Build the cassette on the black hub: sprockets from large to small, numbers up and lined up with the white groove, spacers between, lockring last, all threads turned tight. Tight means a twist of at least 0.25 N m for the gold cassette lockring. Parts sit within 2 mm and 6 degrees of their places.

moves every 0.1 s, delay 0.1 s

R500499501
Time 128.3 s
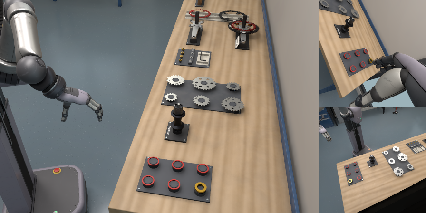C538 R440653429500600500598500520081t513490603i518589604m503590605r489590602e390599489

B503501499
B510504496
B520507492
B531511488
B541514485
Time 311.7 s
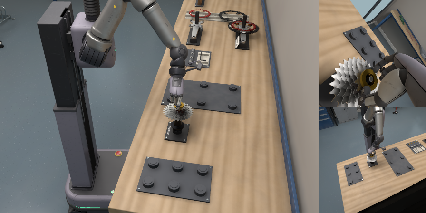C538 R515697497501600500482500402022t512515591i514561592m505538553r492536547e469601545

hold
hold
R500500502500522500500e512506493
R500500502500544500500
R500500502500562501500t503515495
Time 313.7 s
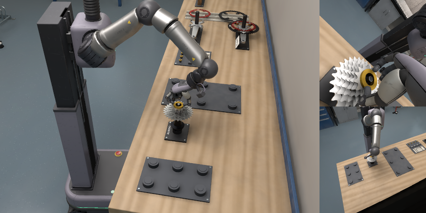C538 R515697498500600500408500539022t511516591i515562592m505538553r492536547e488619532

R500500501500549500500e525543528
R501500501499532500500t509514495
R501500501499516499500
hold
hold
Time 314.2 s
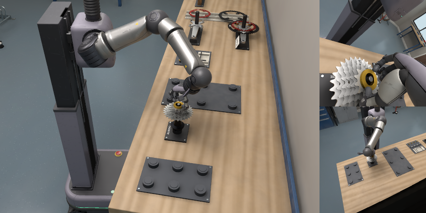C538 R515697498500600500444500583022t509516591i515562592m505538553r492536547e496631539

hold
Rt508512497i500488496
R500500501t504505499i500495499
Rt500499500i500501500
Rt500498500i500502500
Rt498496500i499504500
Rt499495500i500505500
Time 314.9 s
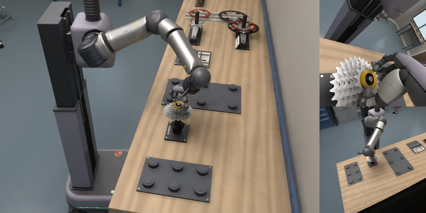C538 R515697498500600500446500584022t509515591i515562592m505538553r492536547e496631540

Rt500491504i498513505m500499504r500499503
Rt503491506i499510506m500500505r500498505
Ri498508505m500500505r500498506
Rt503496503m500500505r500499505
Rm500499504e502503502
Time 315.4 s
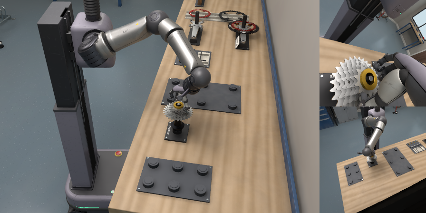C538 R516697498500600500446500584039t510504596i514575598m505538557r492534552e496631540

R499498501m500499503r500500502
R499495501m500499502
R499485501
R500473501e496494504
R499459501e495491505
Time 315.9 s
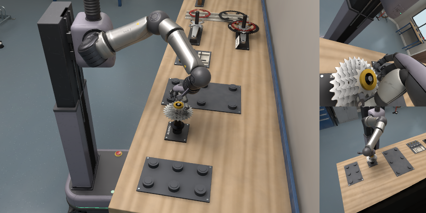C538 R516696497500600500446500584041t512503597i513576598m505537562r492534555e496631540

R498452502e493487505
R497461502
hold
hold
hold
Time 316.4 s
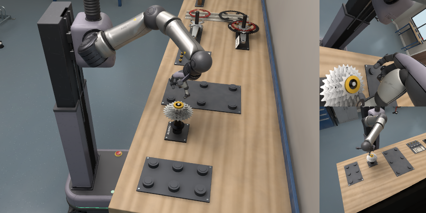C538 R515681498500600500446501584041t512503597i513576598m505536562r492534555e493626542

hold
R499499501500500499500
hold
hold
hold
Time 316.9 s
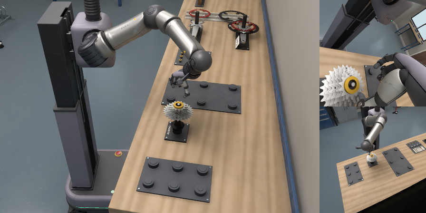C538 R515681497501600500446501584041t512503597i513576598m505536562r492534555e493626542

R500497501
R500491501e500493500
R499482501e500484500
R499473501e500475500
R499468501e499470500
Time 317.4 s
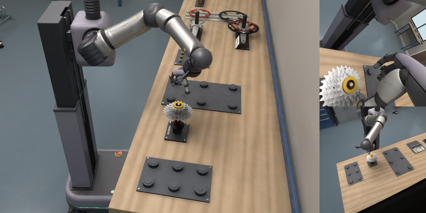C538 R515677497501600500446501584041t512503597i513576598m505536562r492534555e493622542

R499468502e500470500
R499473501e501472500
R499482501e501481500
hold
hold
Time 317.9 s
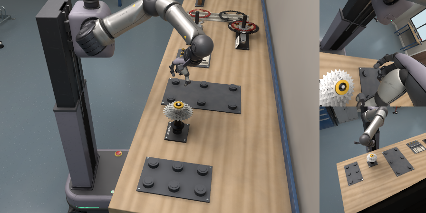C538 R515667497501600500446501584041t512503597i513576598m505536562r492534555e493613542

hold
hold
hold
hold
hold
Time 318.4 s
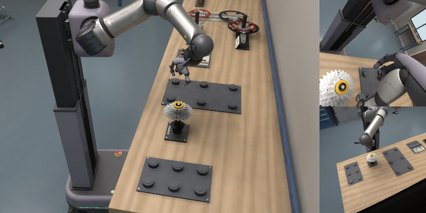C538 R515667497501600500446501584041t512503597i513576598m505536562r492534555e493613542

hold
hold
hold
hold
hold
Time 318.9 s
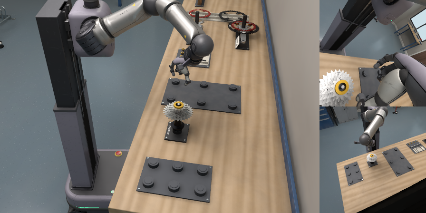C538 R515667497501600500446501584041t512503597i513576598m505536562r492534555e493613542

done
